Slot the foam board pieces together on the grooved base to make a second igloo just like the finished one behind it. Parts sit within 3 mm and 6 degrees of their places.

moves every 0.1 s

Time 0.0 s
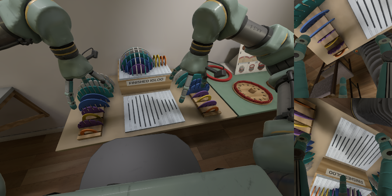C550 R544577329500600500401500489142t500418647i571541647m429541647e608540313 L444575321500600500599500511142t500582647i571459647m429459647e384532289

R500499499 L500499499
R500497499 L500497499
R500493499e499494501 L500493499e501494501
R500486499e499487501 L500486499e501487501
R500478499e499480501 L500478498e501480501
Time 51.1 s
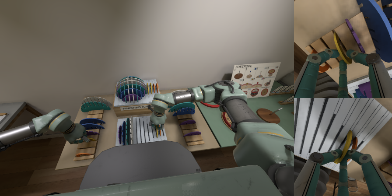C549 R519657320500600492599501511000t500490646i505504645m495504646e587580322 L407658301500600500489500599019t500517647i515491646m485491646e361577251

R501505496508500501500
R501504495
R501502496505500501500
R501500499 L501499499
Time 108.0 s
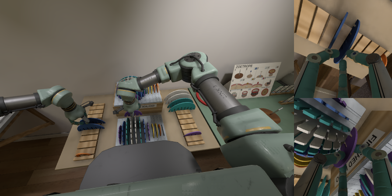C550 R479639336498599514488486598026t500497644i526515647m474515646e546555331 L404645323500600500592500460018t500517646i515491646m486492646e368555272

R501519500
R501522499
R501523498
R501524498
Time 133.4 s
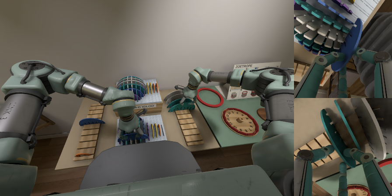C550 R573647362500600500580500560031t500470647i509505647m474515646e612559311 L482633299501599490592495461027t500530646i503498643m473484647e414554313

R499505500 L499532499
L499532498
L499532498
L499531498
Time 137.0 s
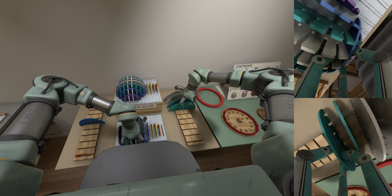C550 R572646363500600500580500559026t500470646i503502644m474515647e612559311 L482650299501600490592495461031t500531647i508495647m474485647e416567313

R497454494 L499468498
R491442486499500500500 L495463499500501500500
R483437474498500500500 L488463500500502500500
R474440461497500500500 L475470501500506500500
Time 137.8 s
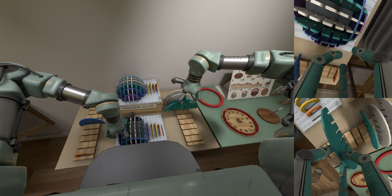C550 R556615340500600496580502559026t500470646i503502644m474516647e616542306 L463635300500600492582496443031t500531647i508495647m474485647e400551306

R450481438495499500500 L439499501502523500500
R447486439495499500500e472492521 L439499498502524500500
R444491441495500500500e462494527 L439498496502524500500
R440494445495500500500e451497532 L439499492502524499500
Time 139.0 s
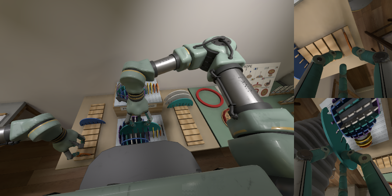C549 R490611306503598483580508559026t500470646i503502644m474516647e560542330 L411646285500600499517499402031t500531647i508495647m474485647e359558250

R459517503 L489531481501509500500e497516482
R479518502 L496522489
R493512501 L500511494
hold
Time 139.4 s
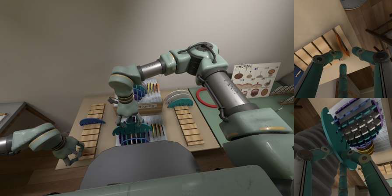C549 R482616306502598482580509559026t500470646i503502644m474516647e549546330 L409653282500600500512500401031t500531647i508495647m474485647e358562245

hold
hold
L501499499
hold
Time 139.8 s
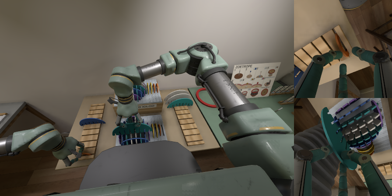C549 R482617306502598482580509559026t500470646i503502644m474516647e549547331 L408653281500600500512500401031t500531647i508495647m474485647e358562245

hold
L502499500
R504499499 L504498500
hold
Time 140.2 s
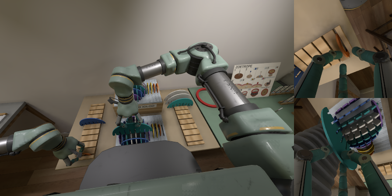C549 R482617306502598482580509559026t500470646i503502644m474516647e549547331 L409653282500600500512500401031t500531647i508495647m474485647e358562245

R503499499
hold
L501499499
hold
Lt500498500i502499500m502501500
Lt500498501
hold
Lt500498501i502499500m502501501
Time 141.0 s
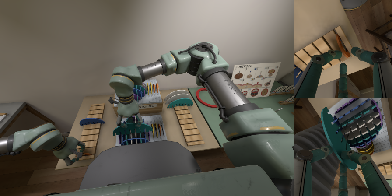C549 R482617306502598482580509559026t500470646i503502644m474516647e549547331 L409653282500600500512500401030t500529648i510494647m476486647e358562246

Lt500497500
Lt500496500i502499500
Lt500496500i502499500m502501501
Lt500496499m502501500
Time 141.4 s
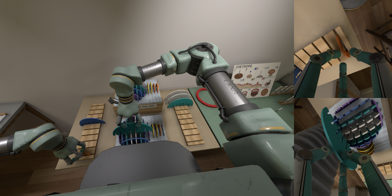C549 R482617306502598482580509559026t500470646i503502644m474516647e549547331 L409653282500600500512500401027t500524648i512493647m477487648e358562246

Lt500495499i502499500m503501500
Lt500495499m503502499
Li502499500m503502500
Lm503502499
Li502499500m503502499
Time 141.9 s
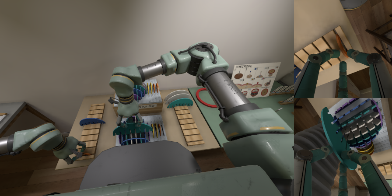C549 R482617306502598482580509559026t500470646i503502644m474516647e549547331 L409653282500600500512500401022t500519647i514492647m481489647e358562246

Li502499500
Li502499500
hold
Lm501500500
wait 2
R501501498503500500500 L501503499
R500505497505500500500 L501509500500501501500
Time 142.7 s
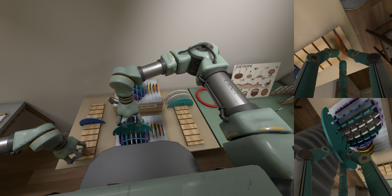C549 R482617306502598483580509559026t500470646i503502644m474516647e549547331 L409653282500600500512500401022t500519647i516491647m483490647e358562246

R500514497 L501514500
R501522498503500500500 L500515500
R502528499 L500513499
R502529499 L501509499
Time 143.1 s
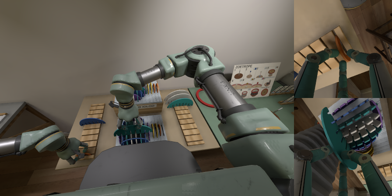C549 R482623306502599487580506560026t500470646i503502644m474516647e548550331 L409659282499600500511500401022t500519647i516491647m483490647e359564248

R501530499
R501530498
R501531499
R501531499
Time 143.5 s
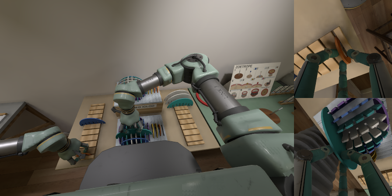C549 R482634306502599487580506560026t500470646i503502644m474516647e547557331 L409660282499600500511500401022t500519647i516491647m483490647e359565249

R501530499
R501529498
R501523499
R501516499
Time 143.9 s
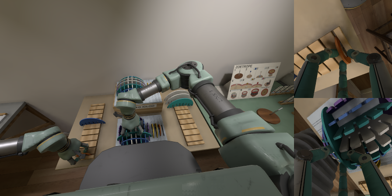C549 R482644306502599487580506560026t500470646i503502644m474516647e546564330 L409660282499600500511500401022t500519647i516491647m483490647e359565249

hold
hold
hold
hold
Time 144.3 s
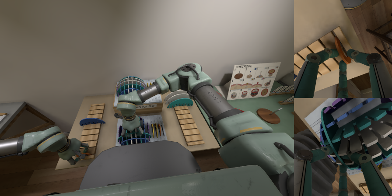C549 R482646306502599487580506560026t500470646i503502644m474516647e546565330 L409660282499600500511500401022t500519647i516491647m483490647e359565249

hold
Rt500499501i504502502m501499500
Rt500500501
Rt500501501i504502502m501498500
Rt500501500i504502502m500499500
Ri502501501
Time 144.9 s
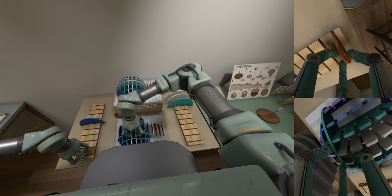C549 R482646306502599487580506560029t500471647i507504646m474514647e546565330 L409660282499600500511500401022t500519647i516491647m483490647e359565249

Rt500499500m500501500
hold
hold
hold
Lt500495500i496502500m504503500
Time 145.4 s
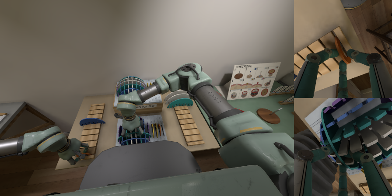C549 R482646306502599487580506560030t500470647i508505646m474515647e546565330 L409660282499600500511500401022t500519647i516491647m484490647e359565249

hold
Lt500495500i496503500m504503500
Lt500495500i495503500m505503500
Lt500495500m505502500
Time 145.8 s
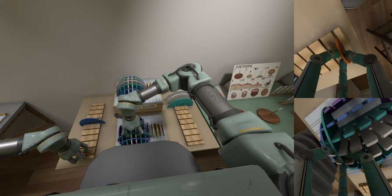C549 R482646306502599487580506560030t500470647i508505646m474515647e546565330 L409660282499600500511500401010t500512647i512493647m488493647e359565249

Lt500499500i495503500m505503500
Li495503499m500500499
Lt500501499i494504499m499500499
Lt500491496i492505495m509506495
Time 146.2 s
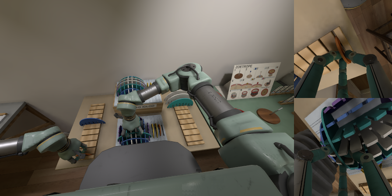C549 R482646306502599487580506560030t500470647i508505646m474515647e546565330 L409660282499600500511500401006t500513647i507495647m490494646e359565249

Lt500478488i477514482m525515483
Lt500468478i467520465m536521467
Lt500467475i465522461m536522462
Lt500467475
hold
Lt500468476
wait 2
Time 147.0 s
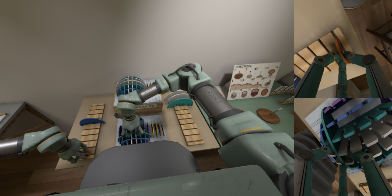C549 R482646306502599487580506560030t500470647i508505646m474515647e546565330 L409660282499600500511500401000t500510646i505496645m495496645e359565249

R502492498 L501490500
R502483498 L501480501
R504471500 L502464505500499500500
R508466504 L505451511500497500500
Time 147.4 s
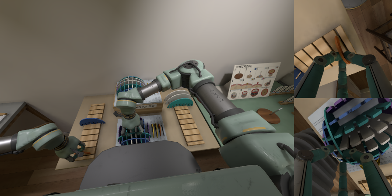C549 R483640306502599487580506560030t500470647i508505646m474515647e546562331 L409653283500600500511500401000t500510646i505496645m495496645e359563247

R519469515 L512442520500492500500
R532477526501500500500i501500500 L521439529499487501500
R544487536 L534443535499482501500e514477549
R550493542502500501500 L545450536498478501500e520477562
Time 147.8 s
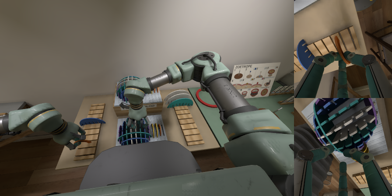C549 R493633315502599488580506560030t500470647i508505646m474515647e557555332 L417634293499600499527499404000t500510646i505496645m495496645e360556254

R553498545 L555460533498475501500e528481570
R554498545503500500500 L563468528498474501500e537487574
R554499545503500500500 L568477523499474501500e545492575
R554499544503500500500 L572484520499474501500
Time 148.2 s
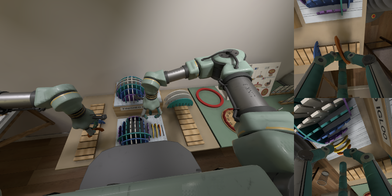C550 R510633330501600490580505560031t500470647i509505646m474515647e574552329 L436624302498600497554498416000t500510646i505496645m495496645e371551277

R554498545503500500500 L574489519499474500500
R554499546503500500500 L575493519498473500500
R555500546 L575497517498473499500
R554499545503500500500 L575498516498474499500
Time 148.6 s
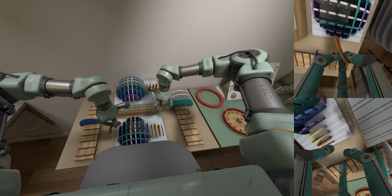C550 R528634346501600493580504560031t500470647i509505646m474515647e587550325 L461623309499600494577497436000t500510646i505496645m495496645e390553299

R554498545 L575499515499474499500
R553498545503500500500 L575498514499474500500
R553498545503500500500 L575498513499474500500
R553499545503500500500 L575499513499474499500
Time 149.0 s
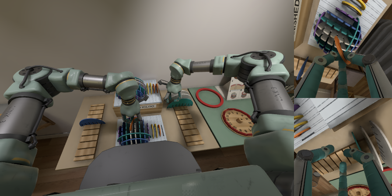C550 R546634361500600496580502560031t500470647i509505646m474515647e595550321 L486622314501600492592496462000t500510646i505496645m495496645e413558312

R553499545503500500500 L575500513499474499500
R552500544503501500500 L574503512499474499500
R549502542 L573509511499474499500e567524509
R545506538502500500500 L570518511499475498500e563529504
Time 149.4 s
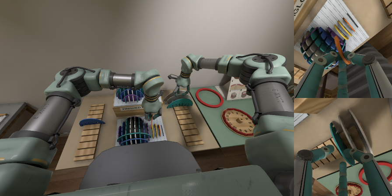C550 R563635377500600498580501559031t500470647i509505646m474515647e598552320 L511624318504600491599495491000t500510646i505496645m495496645e436563318

R533513528 L561533508500478498500
R520518517 L550547506500483499500
R508513508 L532560503501489499500
R502506502 L516566500
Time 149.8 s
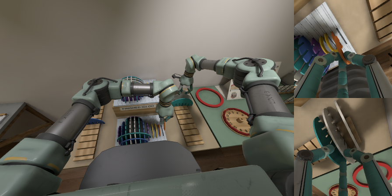C550 R570639383500600499580501560031t500470647i509505646m474515647e595556321 L527640320506599491599495510000t500510646i505496645m495496645e453574317

L505560498501498499500
L500547498
L499528499
hold
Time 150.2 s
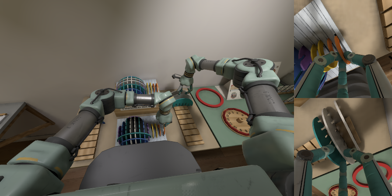C550 R570640383500600499580501560031t500470647i509505646m474515647e595557321 L528655320507599492599494511000t500510646i505496645m495496645e456585314

R500499498
hold
hold
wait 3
R497498498 L497498499
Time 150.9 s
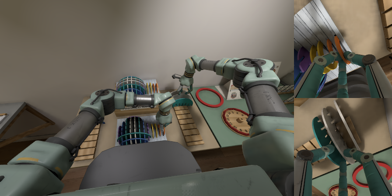C550 R570640383500600499580501560031t500470647i509505646m474515647e595557321 L528655320507599492599494511000t500510646i505496645m495496645e456586314

R497497497
hold
R498497498
hold
hold
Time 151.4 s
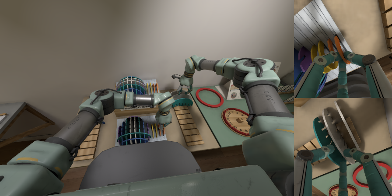C550 R570640383500600499580501560031t500470647i509505646m474515647e595556321 L528655320507599492599494511000t500510646i505496645m495496645e455585314

R499503497501501500500 L499502497500499501500
R500508496 L499506496
R500514496501501500500 L500509496500499501500
R500517497 L500510497
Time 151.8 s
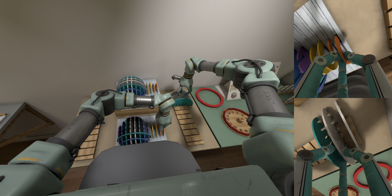C550 R570642382500600500581500559031t500470647i509505646m474515647e596558321 L528657320506599492599495512000t500510646i505496645m495496645e456586313

R499515499 L499507500
R499510500 L499504502
R499505500 L499501500504500500500e500505498
L500501496509500501500
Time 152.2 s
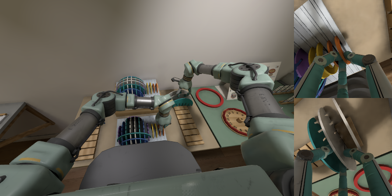C550 R570647383500600500581500559031t500470647i509505646m474515647e594561321 L528659320506600493599495512000t500510646i505496645m495496645e456588313

R499499498 L500500494
L500499496506500501500
L499499498
hold
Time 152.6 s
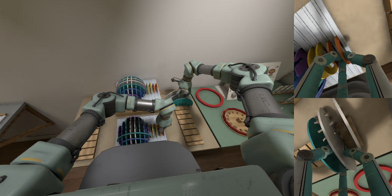C550 R570647383500600500581500559031t500470647i509505646m474515647e594561321 L528660320505600500599495512000t500510646i505496645m495496645e456588313

hold
hold
hold
hold
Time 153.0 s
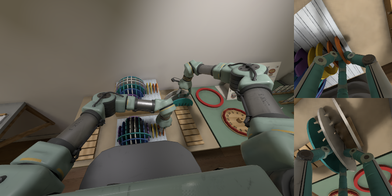C550 R570647383500600500581500559031t500470647i509505646m474515647e594561321 L528660320505600501599495512000t500510646i505496645m495496645e456588312

Lt500482490i480513484m520513485
Lt500499500i499500500m501500500
Lt500501500i501499500m499499500
Lt500502499i502499499m498499499
Lt500503499i502499499m498499499
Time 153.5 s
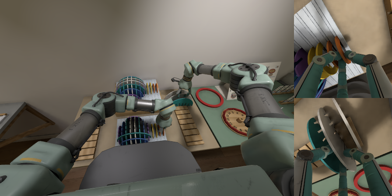C550 R570647383500600500581500559031t500470647i509505646m474515647e594561321 L528660320505600501599495512005t500513647i507494646m493494645e456588312

Lt500505499i506498500m495498500
Lt500506500i506498501m494498501
Lt500502501i506498501m494498502
Lm496499501
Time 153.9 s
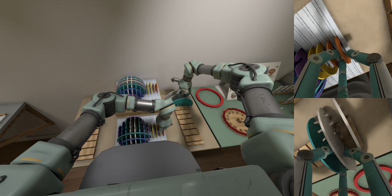C550 R570647383500600500581500559031t500470647i509505646m474515647e594561321 L528660320505600501599495512016t500518646i513492646m488492646e456588312

hold
Lm498500500
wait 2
Ri496498498
hold
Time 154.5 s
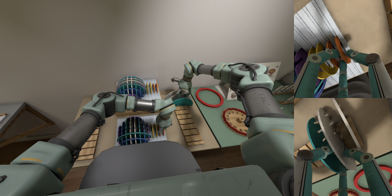C550 R570647383500600500581500559029t500470647i507504646m474515647e594561321 L528660320505600501599495512018t500517647i515491647m485491646e456588312

Ri496498498
Ri496498498
Ri496498498
Ri496498498
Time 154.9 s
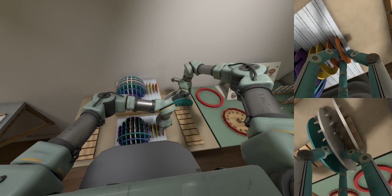C550 R570647383500600500581500559027t500470647i504502644m474515647e594561321 L528660320505600501599495512018t500517647i515491647m485491646e456588312

Ri496498498
hold
Rt500501499i497498498m500501500
hold
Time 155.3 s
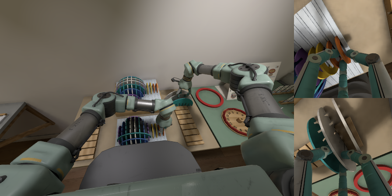C550 R570647383500600500581500559027t500470646i503502644m474515647e594561321 L528660320505600501599495512018t500517647i515491647m485491646e456588312

Rt500502499
hold
Rm501501500
hold
R499493498 L499494499
R499483498 L499485499
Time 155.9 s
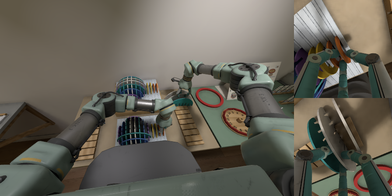C550 R570646383500600500581500559027t500470646i503502644m474515647e594561321 L528659319505600501599495512018t500517647i515491647m485491646e456588312

R499467498 L497470499500501500500
R499448498 L492454499500502500500
R498434497 L480445500500507500500
R496424495 L463444501500513500500
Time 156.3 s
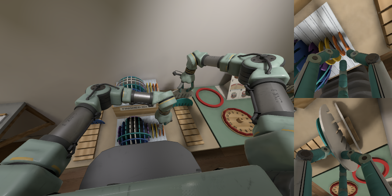C550 R569630383500600501581500559026t500470646i503502644m473515647e597552320 L524645320505600501600495507018t500517647i515491647m485491646e453580315

R490423487 L447453503500519501500
R480428475498500500500 L435465504499524501500
R469440462497500499500 L429478504499527501500e434476496
R460455451496500499500 L425487504499528501500
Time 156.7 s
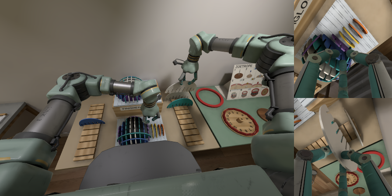C550 R563607374500600499581501559026t500470646i503502643m473515647e600537316 L503634322504600499598496480018t500517647i515491647m485491646e434567317

R453469443496500499500 L424494504500528501500
R449479439496500500500 L423497505500528501500
R447487439496499500500 L424499505500528501500
R445493439496499500500 L424498505500528501500
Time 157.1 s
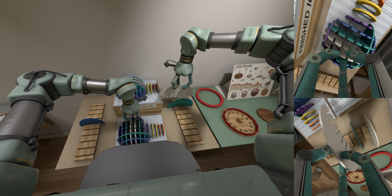C550 R546601355501600495580502559026t500470646i503502643m473515647e601531314 L478633324503600498586497450018t500517647i515491647m485491646e412562312

R442497441496499499500 L424498505501529501500
R440498443496500499500 L423498505501529501500
R438499445495500500500 L423499505501529501500
R436499448495500500500 L423499504500528501500
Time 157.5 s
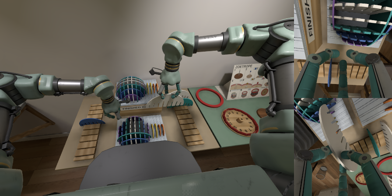C550 R526600337502600491580504560026t500470646i503502643m473515647e593529318 L453633326502600499565498424018t500517647i515491647m485491646e392555301

R434500451495500500500 L424499505500528501500
R432499455496500500500 L424499505501528501500
R430500458496499500500 L424500505501529501500
R428501462496499500500 L424500505501529501500
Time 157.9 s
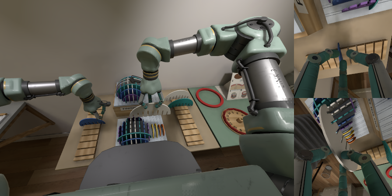C550 R504601322503599486580506560026t500470646i503502643m473515647e574530325 L427634329501600499537499407018t500517647i515491647m485491646e378551287

R430508466 L427507504501526501500
R436519471497500501500 L432517504501522501500
R451529478498500501500 L446527503501516501500
R470533486 L466532502500510501500
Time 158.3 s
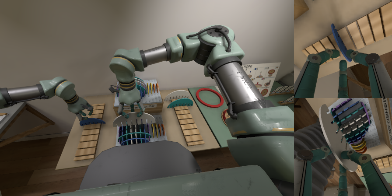C549 R484607314503598483580508560026t500470646i503502643m473515647e553535329 L406640331501600500514500401018t500517647i515491647m485492646e371552277

R486527493 L483527500
R497516497 L495516500
hold
hold
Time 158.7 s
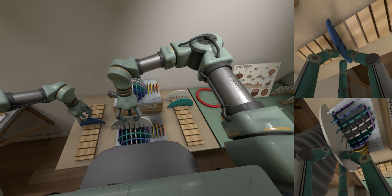C550 R481613312502598483580509560026t500470646i503502643m473515647e548540329 L403646331500600499512499401018t500517647i515491647m485492646e370556276

hold
hold
hold
hold
L503498499
